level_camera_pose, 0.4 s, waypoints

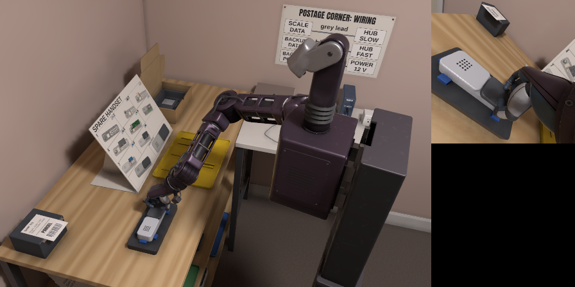R -164 957 885, -2 100 -2, -97 -1 23, 12, tips 14 22 90, 14 57 91, 5 36 63, -9 34 56, -18 33 50. Base. Camera 1003, 2 60 80, 100 -4 0
R459739471498600498403499523012t500500500i500500500m500500500r500500500l500500500 B500500500

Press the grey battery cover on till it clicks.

R459739471499600498403499523014t502498502i499501503m500500501
